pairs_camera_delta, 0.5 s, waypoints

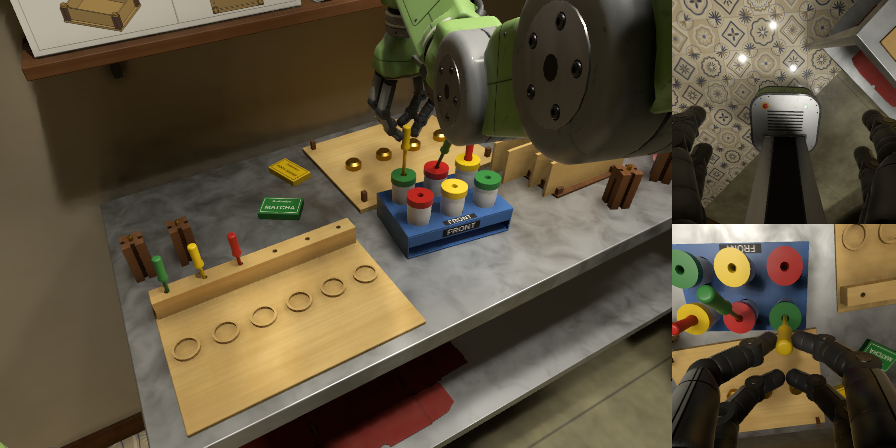R 107 -159 763, 6 77 64, -94 25 -22, 10, tips 18 -12 147, 18 14 147, -18 9 145, -18 -7 145. L -180 224 273, 6 77 63, 39 -60 70, 126, tips 18 74 147, 18 -74 147, -18 -74 147, -18 74 147. Base. Camera 554, -6 -77 -63

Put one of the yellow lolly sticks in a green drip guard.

R: position x=+2 y=+37 z=+32 grip=-10 thumb thumb_x=+0 thumb_y=+2 thumb_z=+0 index index_x=+0 index_y=-3 index_z=-1 middle middle_x=+0 middle_y=+0 middle_z=+0 ring ring_x=+0 ring_y=+0 ring_z=+0 | L: position x=+0 y=+0 z=+0 | base forward=+0 left=+0 turn_left=+0.0
